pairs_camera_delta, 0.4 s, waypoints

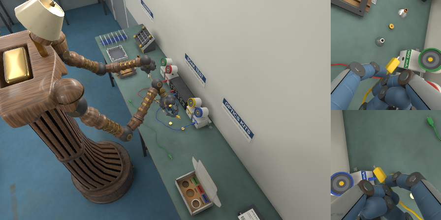R 76 34 1794, 48 77 42, -62 -5 79, 0, tips 0 19 152, 11 0 176, 0 -24 109, -10 0 175. L -143 -365 2093, 2 5 100, 0 -100 5, 0, tips 0 -19 149, 10 0 175, 0 24 109, -10 -1 175. Base. Camera 1688, -2 -59 -80

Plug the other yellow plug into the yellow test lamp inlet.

R: position x=-1 y=+0 z=+0 rotation rx=-0.1 ry=+0.1 rz=+0.0 thumb thumb_x=+0 thumb_y=+5 thumb_z=-6 index index_x=-8 index_y=+0 index_z=-5 middle middle_x=+0 middle_y=-2 middle_z=+5 ring ring_x=+9 ring_y=+0 ring_z=-6 | L: position x=-1 y=+0 z=+0 rotation rx=-0.1 ry=+0.1 rz=+0.0 thumb thumb_x=+0 thumb_y=-5 thumb_z=-5 index index_x=-7 index_y=+0 index_z=-5 middle middle_x=+0 middle_y=+1 middle_z=+4 ring ring_x=+9 ring_y=+0 ring_z=-6 | base forward=+0 left=-77 turn_left=+0.0
